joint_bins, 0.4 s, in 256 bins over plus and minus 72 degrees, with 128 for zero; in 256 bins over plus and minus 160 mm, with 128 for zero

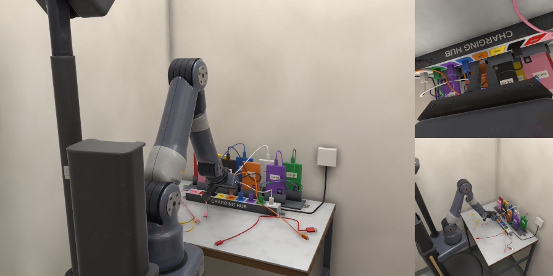R joints 12 35 117 -3 -24 2, 544 -95 74, 77 -14 -62, 18 98 0, 15. Torso joints 494. Base. Camera -804 -391 590, 94 27 -22, 27 -96 -1

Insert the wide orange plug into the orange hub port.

128 129 128 127 126 129 18 128 128 128 128
